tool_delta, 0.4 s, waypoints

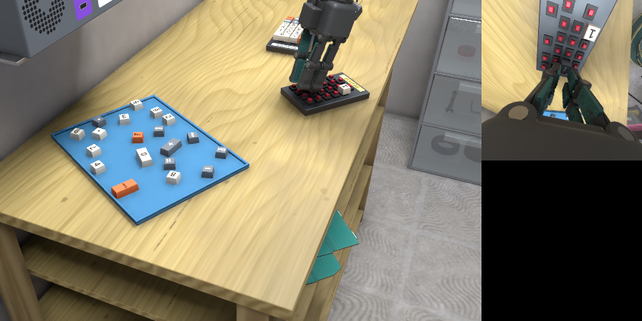R 127 478 876, -24 96 -11, 43 0 -90, 15. Camera 539, 1 61 79, 100 -1 0

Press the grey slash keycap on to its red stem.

R501500508500500500490
